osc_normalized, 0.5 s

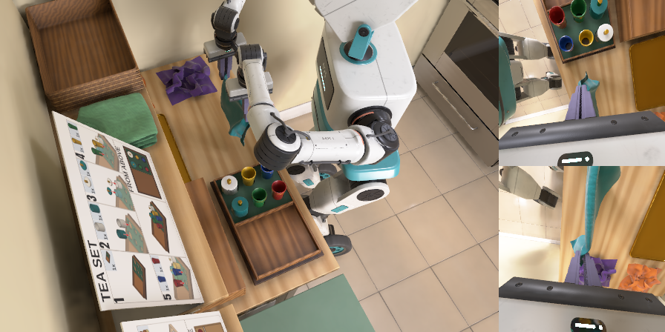R 433 -181 184, 5 -11 -99, 94 35 1, 9. L 364 22 210, 0 1 -100, 98 21 0, 2. Base. Camera 435 778 1230, -5 -49 -87, -100 6 3

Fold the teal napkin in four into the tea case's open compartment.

[-0.073, -0.027, 0.015, -0.125, -0.051, 0.001, 0.93, -0.122, 0.001, -0.130, -0.014, -0.009, 0.192, 1.00, 0.000, 0.000, 0.000]
